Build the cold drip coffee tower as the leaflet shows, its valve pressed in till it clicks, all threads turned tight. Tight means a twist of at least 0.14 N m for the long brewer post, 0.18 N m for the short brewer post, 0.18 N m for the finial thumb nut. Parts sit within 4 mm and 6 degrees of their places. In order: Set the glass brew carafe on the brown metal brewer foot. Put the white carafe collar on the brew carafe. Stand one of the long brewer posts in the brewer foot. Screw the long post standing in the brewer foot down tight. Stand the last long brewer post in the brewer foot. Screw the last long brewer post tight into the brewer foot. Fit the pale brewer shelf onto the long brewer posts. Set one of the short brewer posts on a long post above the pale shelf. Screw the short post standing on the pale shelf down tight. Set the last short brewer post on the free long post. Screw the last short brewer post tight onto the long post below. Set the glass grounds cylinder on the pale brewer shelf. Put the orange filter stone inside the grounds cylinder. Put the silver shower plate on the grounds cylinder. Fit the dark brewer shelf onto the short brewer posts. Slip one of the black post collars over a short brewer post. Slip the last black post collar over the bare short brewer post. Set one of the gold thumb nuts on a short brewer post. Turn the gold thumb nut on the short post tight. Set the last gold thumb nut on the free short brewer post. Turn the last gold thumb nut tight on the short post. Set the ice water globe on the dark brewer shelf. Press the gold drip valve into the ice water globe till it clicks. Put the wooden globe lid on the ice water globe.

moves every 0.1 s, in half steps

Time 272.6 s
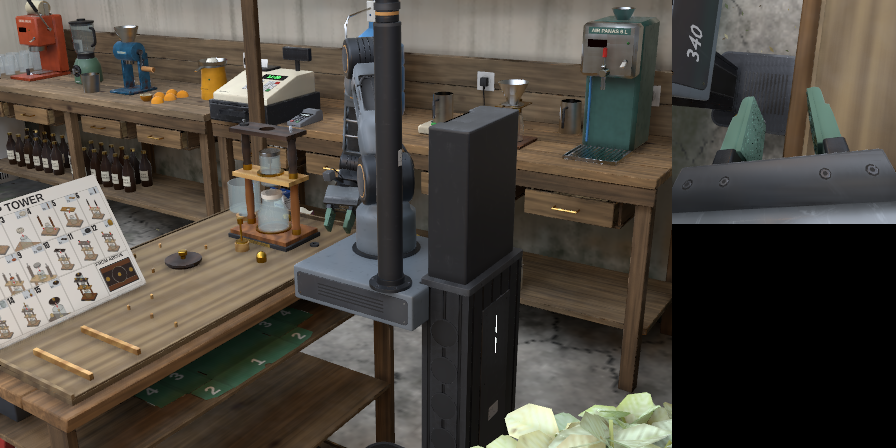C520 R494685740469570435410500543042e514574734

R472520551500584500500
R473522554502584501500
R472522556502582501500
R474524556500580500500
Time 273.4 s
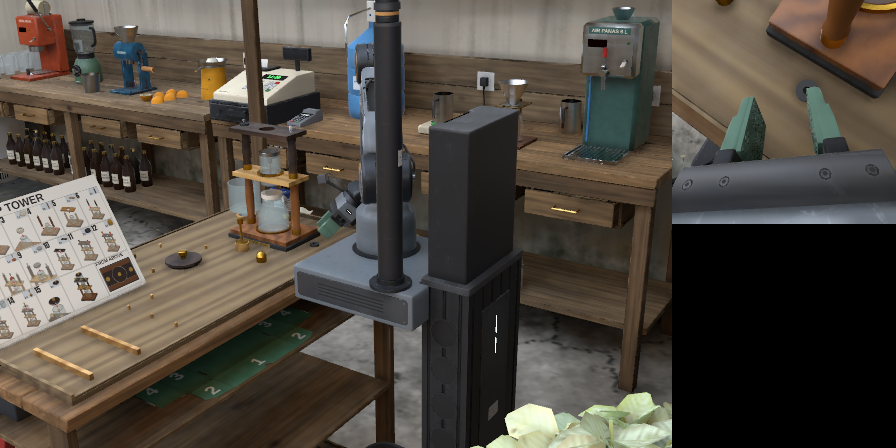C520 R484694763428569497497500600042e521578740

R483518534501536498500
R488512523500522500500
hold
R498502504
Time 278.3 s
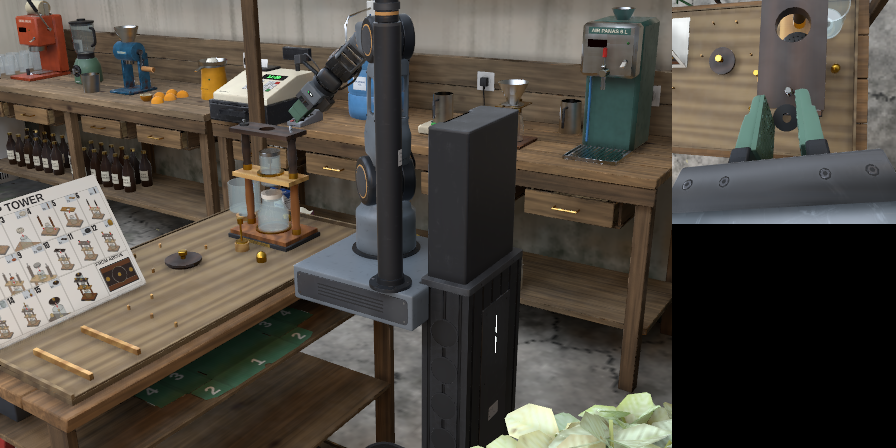C520 R470615772436570532545500589023e525556677

R486504518
hold
hold
hold
R492502503502500501500
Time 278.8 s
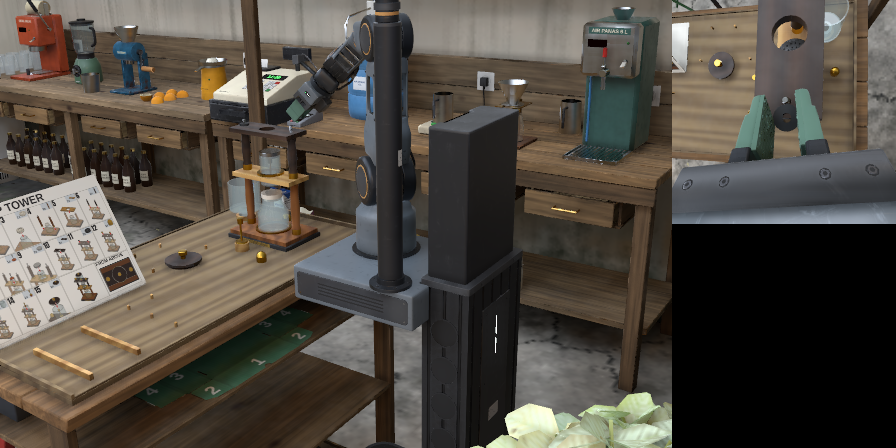C520 R469616774436569533546500589023e525556680

R482504507
R479506509501500503500
R482508507501500503500
R490508504501500503500
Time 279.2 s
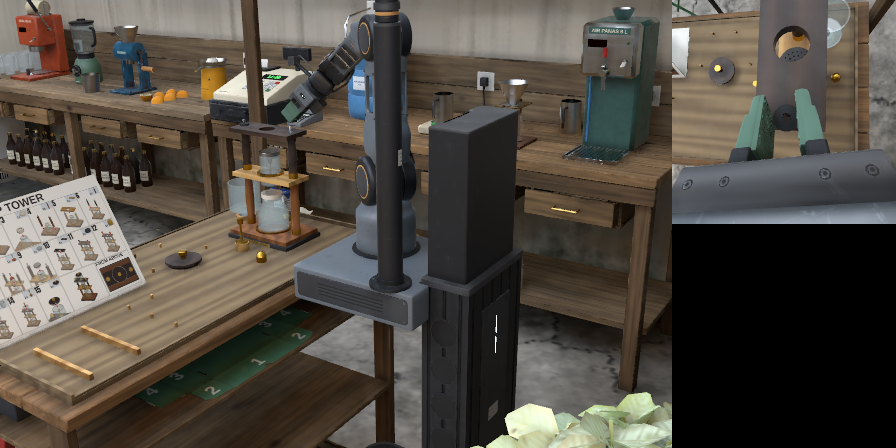C520 R465617775435568534546500589023e524556683

R495506502
R498508499502500501500
R500510500
R500512500
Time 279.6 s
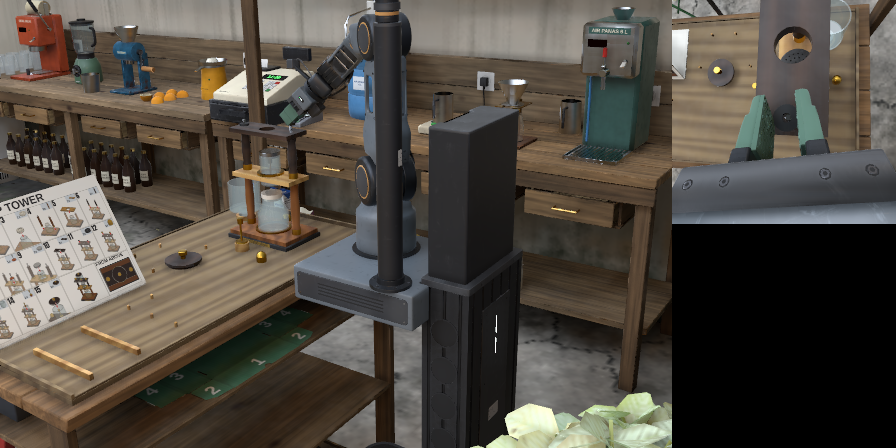C520 R464619775434567534546500589023e524556684

R502512501
R500508500
hold
hold
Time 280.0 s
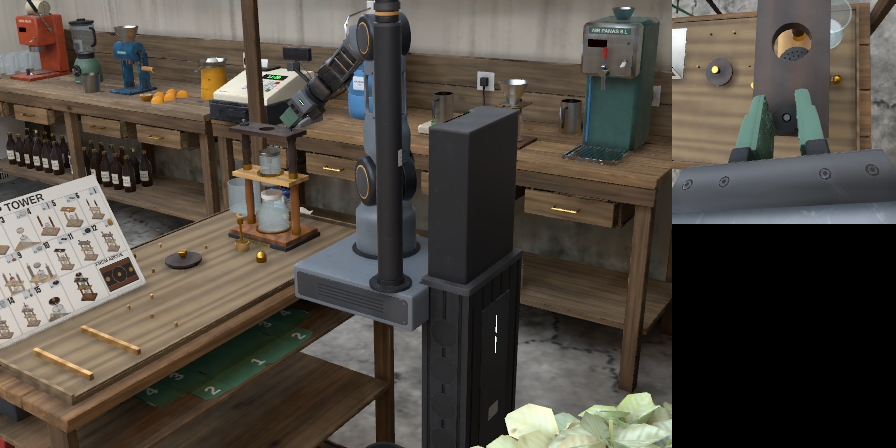C520 R464621775434567534546499589023e523556684

hold
R500504500
R500508500
R500512500
R500514500
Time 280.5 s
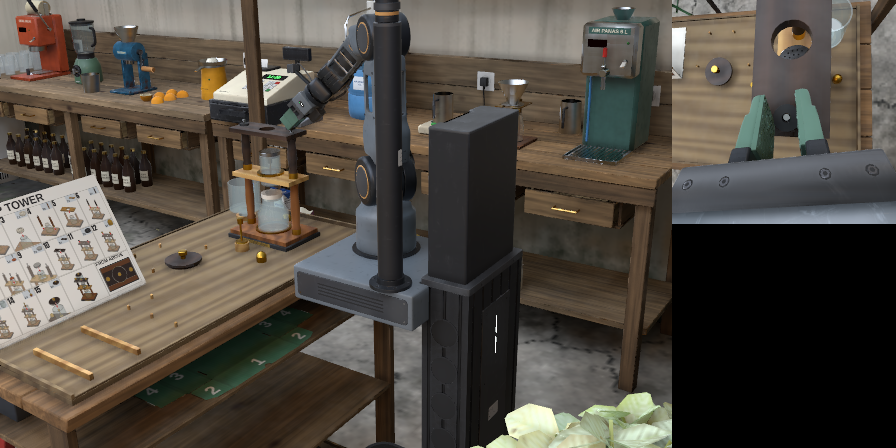C520 R464622775434567534546500589023e523556685

R500512500
R500508500
hold
hold
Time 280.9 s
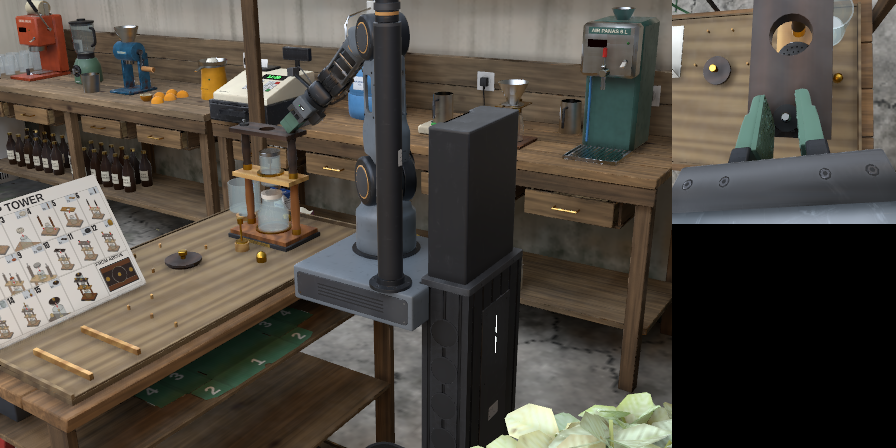C520 R464624775435567534546500589023e523556686

hold
R500502500
R500504500
hold
hold
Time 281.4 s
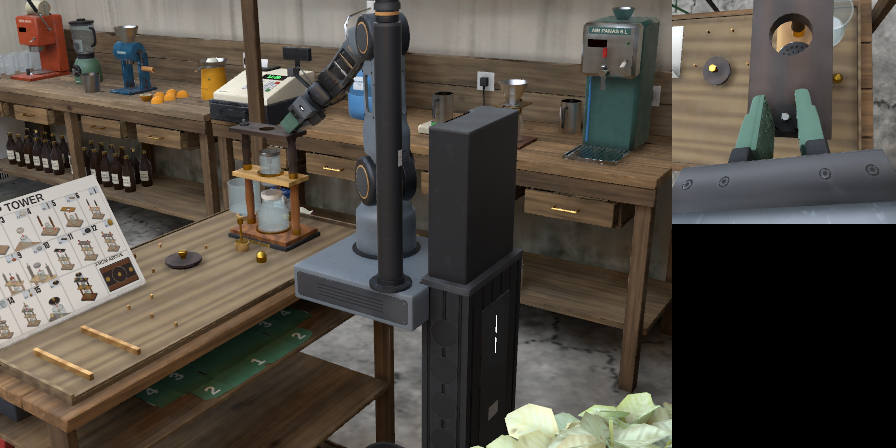C520 R464624775434567535546499589023e523556686

R500502500498500499513
hold
hold
hold
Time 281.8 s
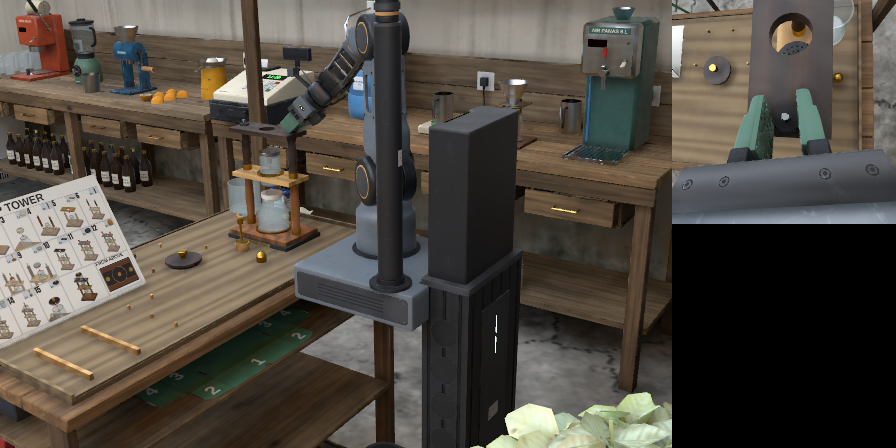C520 R464624775435567534546500589029e523556686

hold
R499502502
R499498502
R500492500
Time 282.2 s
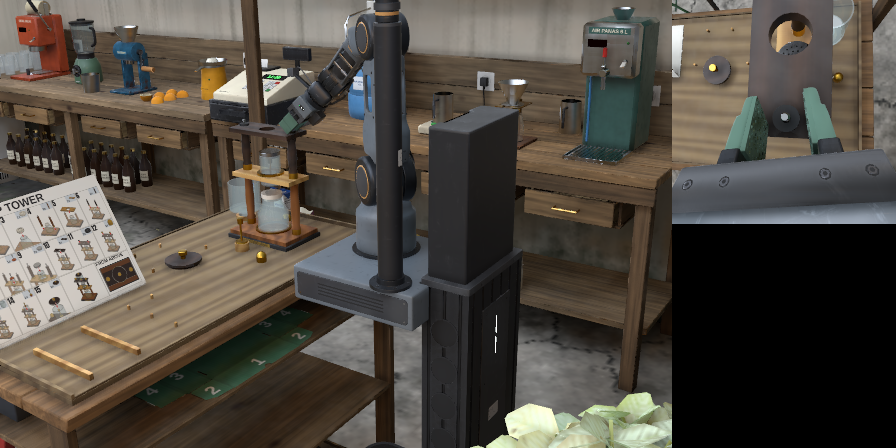C520 R464624775435568534546500589036e523556686

R504482491499492497500
R512476477497480492500
R519476465494462484500
R522482457493444475500
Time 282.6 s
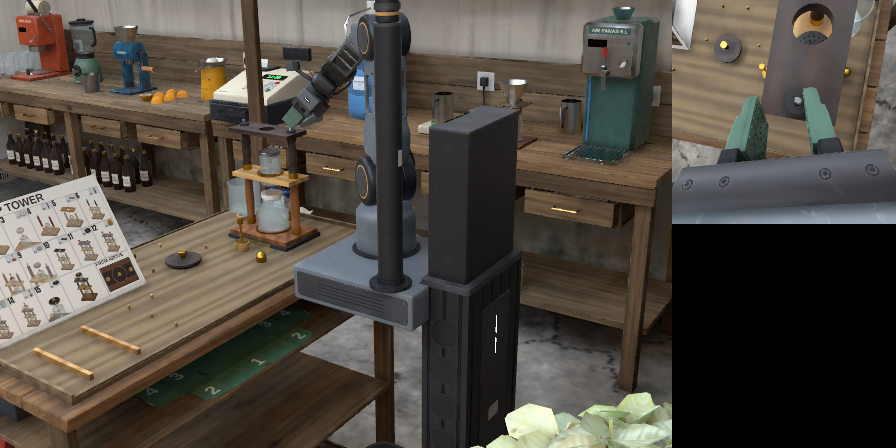C520 R467620771435572523533500595036e523556684

R524486458496432468500
R523490460500428465500
R524492463501426466500
R524492464506424466500
